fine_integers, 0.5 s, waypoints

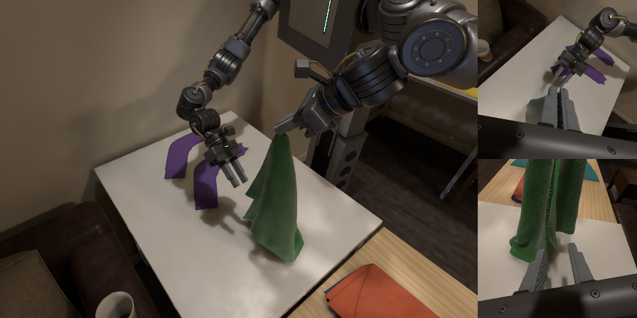R 455 210 1000, -19 81 -55, 85 42 32, 32. L 414 330 1265, 38 -56 -73, -77 -63 8, 4. Base. Camera 702 740 1627, -31 -67 -68, -91 42 0
45512,21001,99961,-10619,-20794,-9535,3180,41402,33035,126475,23816,-10898,8803,355,0,0,0

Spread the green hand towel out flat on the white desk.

43968,24586,97674,-10519,-20994,-9525,24,41379,33042,126501,23804,-10904,8812,557,3,0,-5
